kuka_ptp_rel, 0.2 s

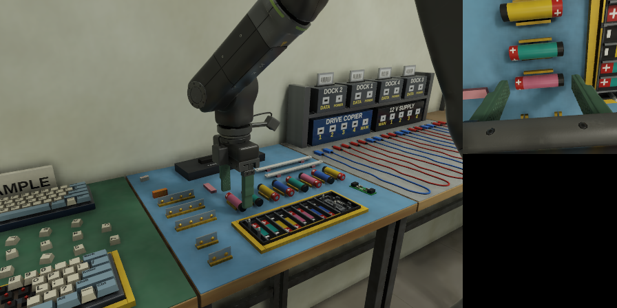R joints -20 40 89 0 51 111, 540 107 30, 0 0 -100, -100 0 0, 80. Torso joints 429. Base. Camera 17 410 337, 82 -46 -34, -50 -87 -2

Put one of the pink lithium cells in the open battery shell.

PTP_REL {A1 0.21, A2 0.32, A3 0.16, A4 0.44, A5 -0.65, A6 -0.49}
GRIP(58.0)
